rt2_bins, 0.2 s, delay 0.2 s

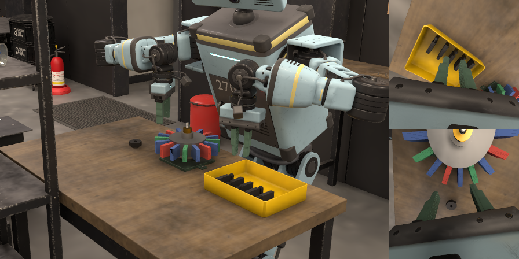R 319 -126 133, 0 0 -100, 82 58 0, 62. L 383 301 158, 0 0 -100, 40 -91 0, 21. Base. Camera 1363 1268 682, -61 -72 -32, -77 64 2

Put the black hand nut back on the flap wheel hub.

0 138 95 110 128 128 184 111 128 128 128 128 128 128 206 128 128 128
